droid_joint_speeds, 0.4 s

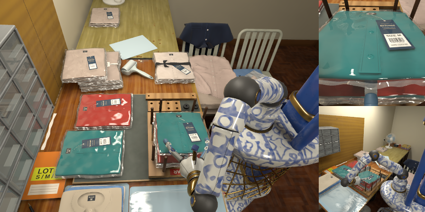R joints -29 54 24 87 131 -107 103, 418 148 135, -5 -91 -42, -86 25 -44, 113, tips 0 -96 137, 75 43 141, -11 4 145. Torso joints 499. Base. Camera 609 549 856, -12 -66 -74, -99 11 5

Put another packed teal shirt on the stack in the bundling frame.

[0.00, 0.00, 0.00, 0.00, 0.00, 0.00, 0.00, 0.07, 0.000, -0.021, -0.011, 0.022, 0.012, -0.010, 0.000, 0.000, 0.000, 0.000, 0.000, 0.000, 0.000]
